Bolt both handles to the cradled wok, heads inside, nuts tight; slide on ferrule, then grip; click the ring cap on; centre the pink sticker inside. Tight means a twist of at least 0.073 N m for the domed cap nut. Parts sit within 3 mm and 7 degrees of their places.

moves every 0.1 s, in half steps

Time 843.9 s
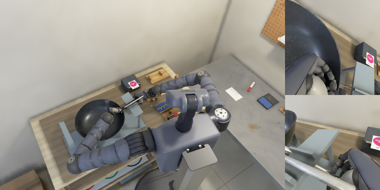C552 R489849493459577452433511573000t518540606i519555607m507545563r489543556l478542551e596773493 L464831474568548555572445458000t517465607i519447607m506455563r490457556l478458551e419794362

L503498499433456448500t501502500i500498500
R502500501500500500500 L503498499430454446500t501504500i500496500
R501502498505502502500 L503498499447468461500i499496500m500500501r500500501
R500502496512506508500e529544493 L501498498470482480500t500501500i499495500m500501502r500501502l500501501
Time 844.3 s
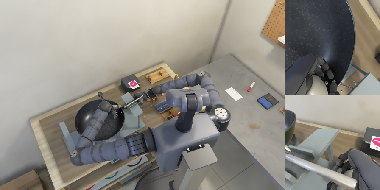C552 R489850493458578454434508574000t518540606i519555607m507545563r489543556l478542551e597774493 L465831474569548554554416507004t518469606i519443607m506456563r490458556l478458551e420799374

R500498496514510513500 L501498498482488487500
R501496498516512514500 L501498498485490489500t500499500m500501504r500501502l500501503
R502498501517512512500 L502498501485492489500t500498500i500499501m500500506r500502503l501501504
R500500500517510512500 L499500502485492489500m500500506r500501506l501501502
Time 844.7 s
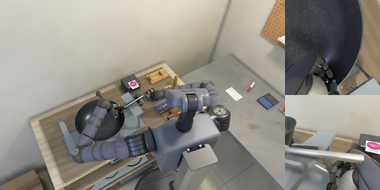C552 R489849493447578467440493580000t518540606i519555607m507545563r489543556l478542551e606790489 L465830474569549553545413520004t518467606i518440607m506457569r490460560l478460555e420800378

R500500500517510512500 L500500500485490489500i500499501m500500505l501502503
R500500500516510514500 L500500500485490489500t499500500m500500502r500500504l501501503
R502500501516512514500e517558466 L501498498485490489500t499500500m500500502l501501503
R501502498517512512500 L501500498485490489500m500500502r500500502l500500502
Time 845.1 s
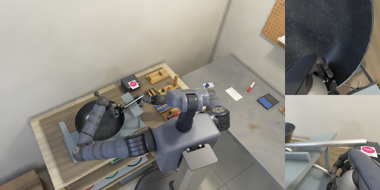C552 R488849494438576481448478583000t518540606i519555607m507545563r489543556l478542551e610804482 L465830473569549553536413533004t518467606i518439608m506457572r490460565l479462558e421800380

R500500500523516517500 L500500500479486484500
R500500500531520525500 L499500502470480478500l500500501
R501500498534522526500 L502498501468478474500
R501500498536524527500 L502498501469480475500
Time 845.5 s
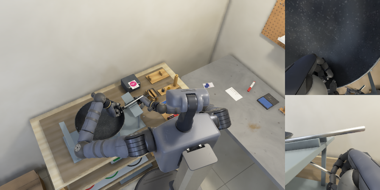C552 R488848495425566507466452581000t518540606i519555607m507545563r489543556l478542551e612823466 L465830474570548553515418555004t517467606i518439608m506457574r490460566l479462559e422802385

R501500498534524526500e482594375 L500498500474484480500l500499501
R501504498531522525500e474572387 L500500500
R503504499530522522500e472546417 L502500501496498498500
R501504498528520521500e474522455
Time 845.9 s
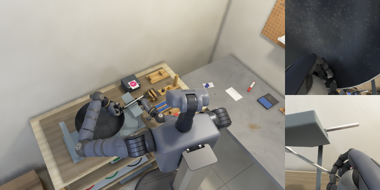C552 R488848496418547533489431571000t518540606i519555607m507545563r489543556l478542551e608838444 L465830474570549552506423563004t517467606i518439608m506457574r490460566l478461560e423803388

R498502499530518522500e473504492 L504502502
R498500499530518522500e472496514
R499498497519512515500
hold
